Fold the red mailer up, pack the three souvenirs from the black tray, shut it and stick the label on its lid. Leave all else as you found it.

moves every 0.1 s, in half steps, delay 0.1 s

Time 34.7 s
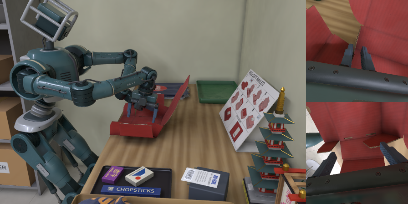C521 R485634542483598503597518485108e434587496 L505646598587549507503509400023e465585661

L434456505497506520504
L430448516497512542500
L438450528495518560504e465442593
L432460531494518566500e460450590
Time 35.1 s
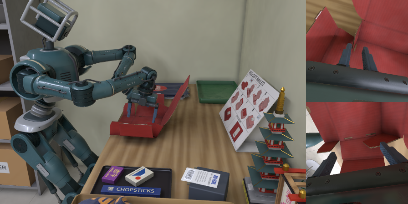C521 R485634542483598503597518485108e434587496 L493636600574567501495507400031e463579668

L416474528496514568504e464466567
L396496524500508567500e476484543
L391514519504504560500e488496520
L431516512506502538500
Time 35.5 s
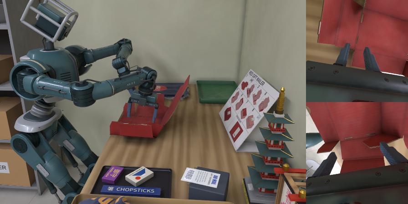C521 R485634542483598503597518485108e434587496 L473633606535593495485500401035e456572683

L473506505503500517500
hold
hold
L500528498498500487493
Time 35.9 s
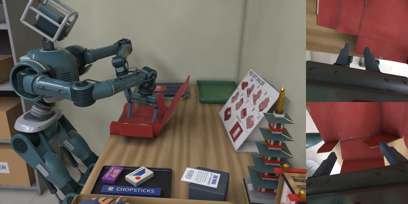C521 R485634542483598503597518485108e434587496 L467634607524597496485500401035e455572684

L499552496496500475487
L497560495495500471500
L497554495495502471477
L496534497
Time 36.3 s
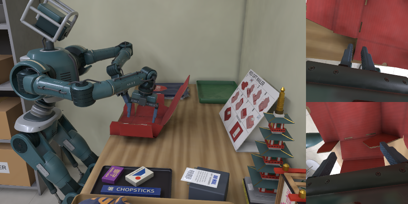C521 R485634542483598503597518485108e434587496 L467644607540591494484500401018e457576683

L498512498499500494500
hold
L502500498499500504500
L511498498503500519500
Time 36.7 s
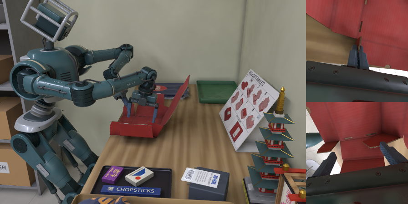C521 R485634542483598503597518485108e434587496 L466646607545589493484500401002e457580682

L519494497506500536500
L521492496506500544500
L523494496506498548500e504486489
L523496496506498546500e510496477
